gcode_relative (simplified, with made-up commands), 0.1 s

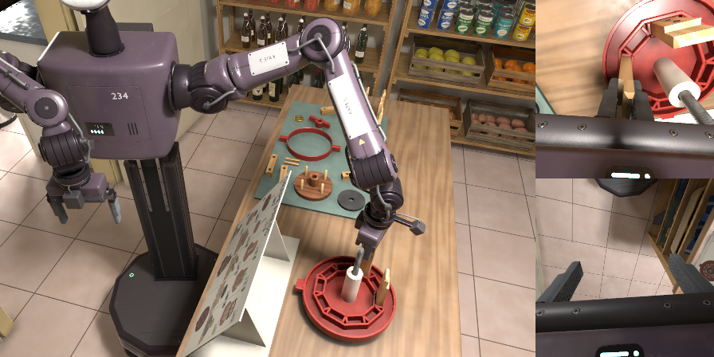R 321 -35 1097, 0 0 -100, 0 100 0, 110. L 342 617 985, 0 0 -100, 82 -57 0, 15. Base. Camera 979 338 1856, -72 3 -70, 2 100 2

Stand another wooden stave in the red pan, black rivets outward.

T2 G91 G1 X0.0 Y-0.1 Z-4.7 A0.0 B0.0 C0.0 S0.0
